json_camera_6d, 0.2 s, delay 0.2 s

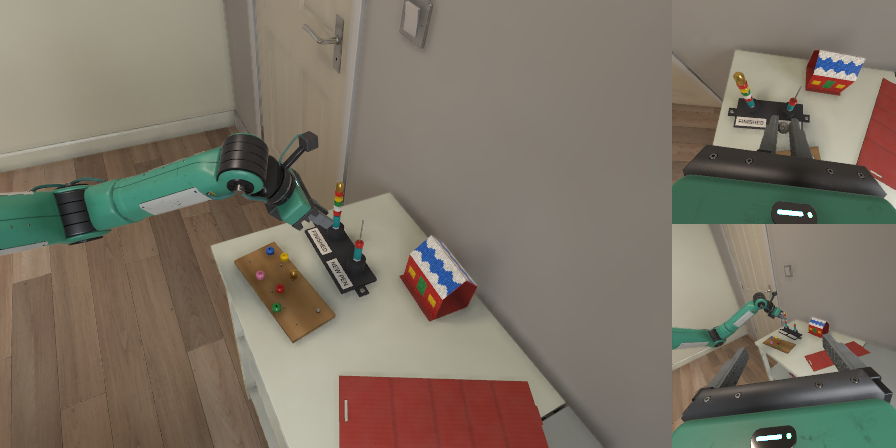R -136 243 247, 23 -56 79, 97 19 -15, 110. L -24 -13 805, 56 37 74, 38 68 -63, 17. Base. Camera 737, 7 -69 -72
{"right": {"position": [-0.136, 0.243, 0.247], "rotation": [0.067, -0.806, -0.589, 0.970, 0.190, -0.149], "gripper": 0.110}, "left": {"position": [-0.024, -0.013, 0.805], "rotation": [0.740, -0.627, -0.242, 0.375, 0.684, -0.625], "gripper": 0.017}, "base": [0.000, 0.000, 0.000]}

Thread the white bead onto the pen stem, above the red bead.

{"right": {"position": [-0.136, 0.243, 0.247], "rotation": [0.067, -0.805, -0.590, 0.971, 0.190, -0.149], "gripper": 0.110}, "left": {"position": [0.021, -0.023, 0.792], "rotation": [0.739, -0.623, -0.258, 0.359, 0.687, -0.631], "gripper": 0.000}, "base": [0.000, 0.000, 0.000]}
